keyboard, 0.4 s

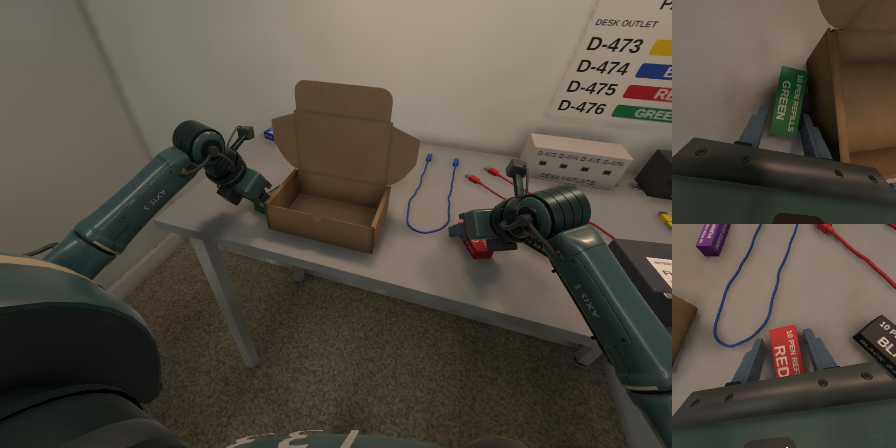R 264 397 440, -7 75 66, 99 0 10, 54. L -158 398 531, 30 87 40, 82 -1 -58, 44. Base. Camera 414, 0 65 76, 100 0 0

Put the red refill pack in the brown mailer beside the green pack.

R> r1 x23 L> x16
